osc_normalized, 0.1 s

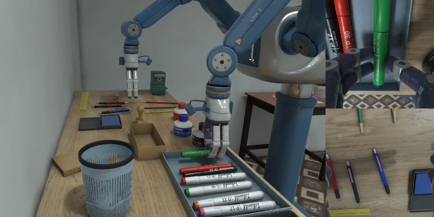R 623 -98 95, 0 -1 -100, 3 100 -1, 126, tips 0 -75 146, 12 74 147, -12 74 147. L 466 351 35, 0 0 -100, -4 -100 0, 11, tips 0 14 145, 12 -14 146, -12 -14 146. Camera 749 893 330, -25 -92 -30, -97 25 4

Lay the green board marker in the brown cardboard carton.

[0.000, 0.000, 0.000, 0.000, 0.000, 0.000, -1.00, 0.000, 0.000, 0.000, 0.000, 0.000, 0.000, 0.000, 0.000, 0.000, 0.041, -0.030, 0.054, 0.001, 0.014, -0.106, 1.00, 0.000, 0.000, 0.000, 0.000, 0.000, 0.000, 0.000, 0.000, 0.000]
